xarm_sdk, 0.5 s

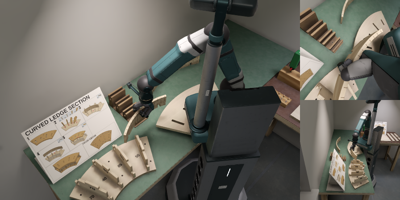R 36 443 186, -32 51 -80, 42 -68 -60, 0, tips 45 44 79, 19 35 75, 6 36 72. Base. Camera -851 478 1322, 66 -7 -75, -11 -99 0
arm.set_servo_cartesian([36.2, 442.7, 185.9, -143.0, 0.0, 31.6])
arm.set_gripper_position(0)
arm.move_thumb(45.0, 44.3, 78.7)
arm.move_index(19.3, 34.9, 75.0)
arm.move_middle(5.8, 35.6, 72.3)
base.move(0.0, 0.0, 0.0)

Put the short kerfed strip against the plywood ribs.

arm.set_servo_cartesian([36.1, 443.0, 185.8, -143.1, 0.0, 31.5])
arm.move_thumb(40.1, 46.3, 76.8)
arm.move_index(19.6, 34.9, 74.2)
arm.move_middle(5.5, 35.6, 72.4)
base.move(-65.7, 9.2, -16.5)
